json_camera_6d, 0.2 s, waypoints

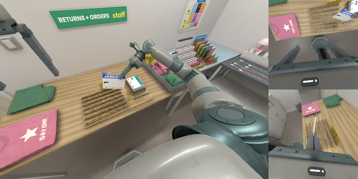R -94 -84 606, -70 68 22, -20 -49 85, 2. L -325 -35 276, 0 66 75, 89 -35 31, 128. Base. Camera 1463, 0 -66 -75
{"right": {"position": [-0.094, -0.084, 0.606], "rotation": [-0.685, -0.554, -0.473, -0.196, -0.486, 0.852], "gripper": 0.002}, "left": {"position": [-0.325, -0.035, 0.276], "rotation": [-0.463, -0.663, 0.588, 0.886, -0.346, 0.308], "gripper": 0.128}, "base": [0.000, 0.000, 0.000]}

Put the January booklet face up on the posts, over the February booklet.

{"right": {"position": [-0.054, -0.107, 0.626], "rotation": [-0.622, -0.710, -0.330, -0.078, -0.364, 0.928], "gripper": 0.000}, "left": {"position": [-0.325, -0.036, 0.276], "rotation": [-0.463, -0.664, 0.588, 0.886, -0.345, 0.308], "gripper": 0.128}, "base": [0.000, 0.000, 0.000]}
